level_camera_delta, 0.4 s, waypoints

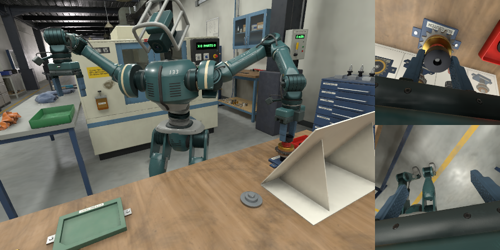R -481 133 782, 0 100 0, -96 0 29, 110. L 374 336 696, 1 100 0, 87 -1 48, 43. Base. Camera 456, -2 36 93, 100 6 0

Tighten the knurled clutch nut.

R500500500 L500501500502600500487 B500500500
